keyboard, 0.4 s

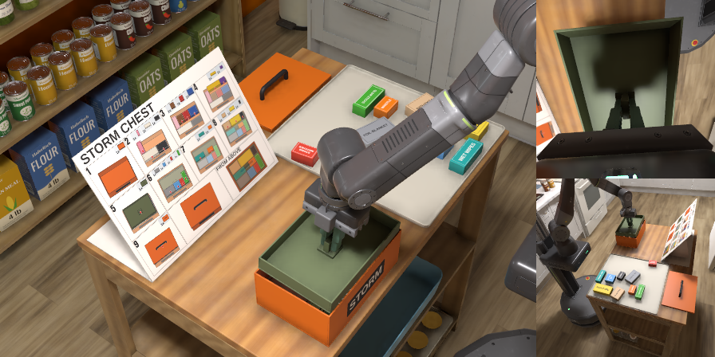R 73 1086 902, -7 100 2, 79 7 -60, 12. Camera 1215, -3 71 70, 100 4 0

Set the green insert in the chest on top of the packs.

> a2 f12 l4 x4
